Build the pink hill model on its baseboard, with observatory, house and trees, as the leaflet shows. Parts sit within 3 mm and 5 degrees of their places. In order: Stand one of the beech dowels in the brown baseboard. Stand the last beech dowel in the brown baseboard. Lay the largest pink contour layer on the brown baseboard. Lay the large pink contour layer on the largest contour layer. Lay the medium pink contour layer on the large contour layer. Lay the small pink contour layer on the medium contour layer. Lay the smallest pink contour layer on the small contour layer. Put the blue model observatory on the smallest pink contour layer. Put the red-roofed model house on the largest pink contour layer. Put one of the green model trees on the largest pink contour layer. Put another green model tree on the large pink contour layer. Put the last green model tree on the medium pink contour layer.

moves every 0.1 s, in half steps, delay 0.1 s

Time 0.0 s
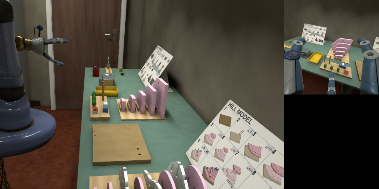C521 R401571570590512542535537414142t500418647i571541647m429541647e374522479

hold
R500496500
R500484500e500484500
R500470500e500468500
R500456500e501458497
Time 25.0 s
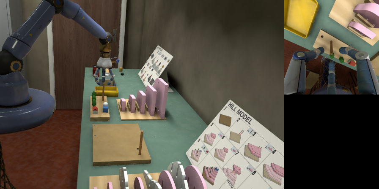C521 R453621590499600499520499402039t500473646i524514647m476514647e400516548

R500556500t500505498i493496497m507496497
R500556500t500503500i497498500m503498500
R500550500502500499500t500502500i498499500m502499500
R499544498t500503499i495497498m505497498
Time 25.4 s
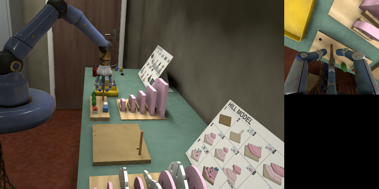C521 R453633590499600499520499402026t500479646i518510645m482510645e403521552

R499526498t500499501i501501501m499501501
R500508500t500501500i498499500m502499500
Rt500499501i502501502m498501502
Rt500501500i499499500m501499500
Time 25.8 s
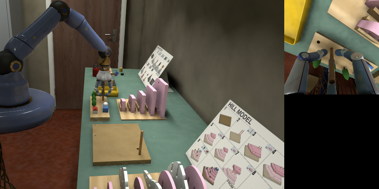C521 R453637590500600499520499402024t500479646i517510646m483510646e404522552

Rt500504499i495497498m505497498
Rt500503501i497498501m503498501
Rt500503501i498499501m502499501
Rt500503501i498499501m502499501
Rt500505500i496498500m504498500
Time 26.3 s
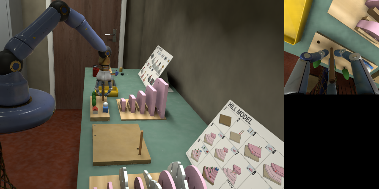C521 R453637590500600499520500402017t500482647i514508646m486508646e404522552

Rt500505500i496498500m504498500
Rt500505500i496498500m504498500
Rt500505500i496498500m504498500
Rt500501500i500499500m502499500
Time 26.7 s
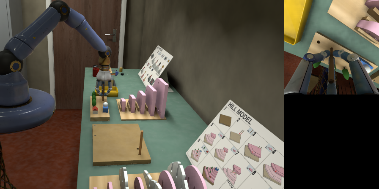C521 R453637590500600499520500402008t500488647i510506647m490506647e404522552

Rt500503498i496497497m504497497
Rt500506496i492495494m508495494
Rt500509495i488494493m511493493
Ri490494494m510494494
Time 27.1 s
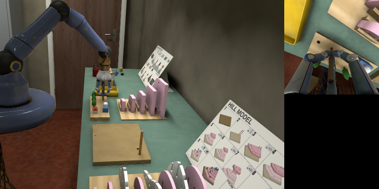C521 R453637590500600499520500402006t500489646i509505646m491505646e404522552

hold
hold
hold
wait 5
R500478500
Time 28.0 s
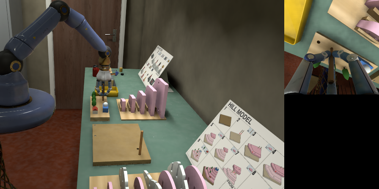C521 R453637590500600499520500402005t500489646i509505646m491505646e404522552

R499454498
R502434495
R508428488503500497500
R523430467508500493500
